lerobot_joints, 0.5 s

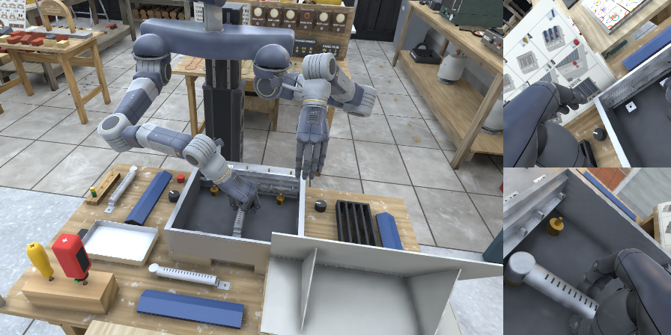R joints -3 73 -76 68 86 -62 -26, 450 182 88, -1 1 -100, -1 100 1, 27, tips 15 24 124, 24 66 125, 6 66 125, -10 43 56, -22 42 50. L joints 77 89 -54 109 81 -92 29, 443 331 283, 0 0 -100, -100 0 0, 96, tips 15 12 123, 21 -106 124, 4 -106 125, -13 -107 122, -28 -104 102. Torso joints 524. Base. Camera 1121 283 761, -79 -10 -61, -15 99 4
{"right_j1.pos": -2.6, "right_j2.pos": 73.5, "right_j3.pos": -75.5, "right_j4.pos": 67.6, "right_j5.pos": 85.6, "right_j6.pos": -62.3, "right_j7.pos": -26.4, "right_grip.pos": 28, "right_thumb_x.pos": 15.4, "right_thumb_y.pos": 24.3, "right_thumb_z.pos": 124.3, "right_index_x.pos": 24.0, "right_index_y.pos": 66.2, "right_index_z.pos": 125.4, "right_middle_x.pos": 6.1, "right_middle_y.pos": 66.2, "right_middle_z.pos": 125.5, "right_ring_x.pos": -10.1, "right_ring_y.pos": 43.2, "right_ring_z.pos": 55.6, "right_little_x.pos": -21.9, "right_little_y.pos": 41.8, "right_little_z.pos": 50.5, "left_j1.pos": 76.8, "left_j2.pos": 89.0, "left_j3.pos": -54.3, "left_j4.pos": 109.0, "left_j5.pos": 81.3, "left_j6.pos": -92.1, "left_j7.pos": 28.6, "left_grip.pos": 100, "left_thumb_x.pos": 15.1, "left_thumb_y.pos": 12.0, "left_thumb_z.pos": 123.1, "left_index_x.pos": 21.1, "left_index_y.pos": -105.7, "left_index_z.pos": 124.2, "left_middle_x.pos": 4.0, "left_middle_y.pos": -106.2, "left_middle_z.pos": 125.3, "left_ring_x.pos": -12.5, "left_ring_y.pos": -106.9, "left_ring_z.pos": 121.5, "left_little_x.pos": -28.1, "left_little_y.pos": -104.4, "left_little_z.pos": 102.2, "t1.pos": 523.7, "forward.pos": 0.0, "left.pos": 0.0, "turn_left.pos": 0.0}

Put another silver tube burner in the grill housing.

{"right_j1.pos": -2.6, "right_j2.pos": 73.5, "right_j3.pos": -75.5, "right_j4.pos": 67.6, "right_j5.pos": 85.6, "right_j6.pos": -62.3, "right_j7.pos": -26.4, "right_grip.pos": 37, "right_thumb_x.pos": 15.5, "right_thumb_y.pos": 20.4, "right_thumb_z.pos": 124.4, "right_index_x.pos": 24.1, "right_index_y.pos": 71.9, "right_index_z.pos": 125.5, "right_middle_x.pos": 6.1, "right_middle_y.pos": 71.9, "right_middle_z.pos": 125.5, "right_ring_x.pos": -10.0, "right_ring_y.pos": 40.7, "right_ring_z.pos": 63.3, "right_little_x.pos": -21.4, "right_little_y.pos": 39.4, "right_little_z.pos": 58.1, "left_j1.pos": 76.8, "left_j2.pos": 89.0, "left_j3.pos": -54.3, "left_j4.pos": 109.0, "left_j5.pos": 81.4, "left_j6.pos": -92.1, "left_j7.pos": 28.6, "left_grip.pos": 100, "left_thumb_x.pos": 15.1, "left_thumb_y.pos": 12.0, "left_thumb_z.pos": 123.1, "left_index_x.pos": 21.1, "left_index_y.pos": -105.7, "left_index_z.pos": 124.2, "left_middle_x.pos": 4.0, "left_middle_y.pos": -106.2, "left_middle_z.pos": 125.3, "left_ring_x.pos": -12.5, "left_ring_y.pos": -106.9, "left_ring_z.pos": 121.5, "left_little_x.pos": -28.1, "left_little_y.pos": -104.4, "left_little_z.pos": 102.2, "t1.pos": 523.7, "forward.pos": 0.0, "left.pos": 0.0, "turn_left.pos": 0.0}
